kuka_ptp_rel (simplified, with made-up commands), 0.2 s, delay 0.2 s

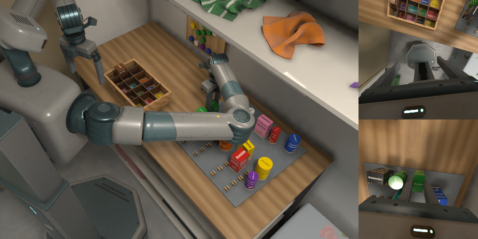R joints 74 61 -80 100 -98 87 -25, 585 -414 82, 0 0 -100, 89 -45 0, 34. L joints 110 11 -72 136 -60 90 -52, 284 10 339, 0 0 -100, 0 -100 0, 128. Torso joints 690. Base. Camera -333 -711 1177, 55 28 -79, 46 -89 0

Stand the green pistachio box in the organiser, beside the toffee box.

R: PTP_REL {A1 2.36, A2 -4.09, A3 -0.79, A4 1.04, A5 0.96, A6 1.49, A7 12.20}
R: GRIP(29.9)
L: PTP_REL {A1 0.06, A2 -0.05, A3 0.04, A4 -0.09, A5 0.07, A6 0.03, A7 -0.02}
